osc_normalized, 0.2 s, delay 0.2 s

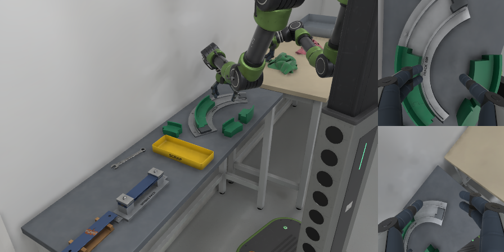R 579 -327 203, 59 13 -80, -35 -85 -40, 70, tips 0 -44 146, 12 43 146, -12 43 146. L 522 -24 94, 13 -14 -98, -93 -35 -7, 70, tips 0 44 145, 12 -43 147, -12 -43 147. Base. Camera -567 1112 880, 66 -55 -52, -65 -76 -3

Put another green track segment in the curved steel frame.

[0.000, 0.000, 0.000, 0.000, 0.000, 0.000, -0.11, 0.000, 0.000, 0.000, 0.000, 0.000, 0.000, 0.000, 0.000, 0.000, -0.182, -0.068, -0.008, -0.069, 0.117, 0.019, -0.12, 0.000, 0.000, 0.000, 0.000, 0.000, 0.000, 0.000, 0.000, 0.000, 0.000, 0.000, 0.000]
